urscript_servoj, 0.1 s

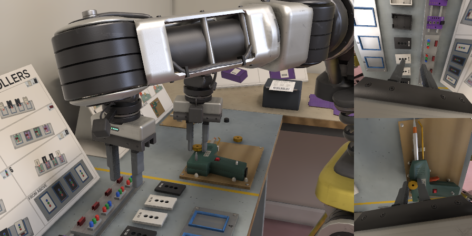R joints 72 15 -96 102 -109 83 -25, 351 4 52, 0 0 -100, -91 -42 0, 23. L joints 92 73 -110 127 79 -75 150, 329 286 101, 0 0 -100, 100 10 0, 41. Torso joints 420. Base. Camera -163 810 495, 54 -76 -36, -82 -58 -1
servoj([1.2602, 0.2650, -1.6842, 1.7853, -1.9092, 1.4482, -0.4411]) # right
rq_move(202) # right
servoj([1.5976, 1.2762, -1.9249, 2.2090, 1.3795, -1.3050, 2.6245]) # left
rq_move(160) # left
set_torso([0.420])
set_base([0.000, 0.000, 0.0000])

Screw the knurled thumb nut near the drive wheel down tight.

servoj([1.2138, 0.2707, -1.6341, 1.7851, -1.9413, 1.4892, 0.0124]) # right
rq_move(226) # right
set_base([0.000, 0.000, 0.0001])
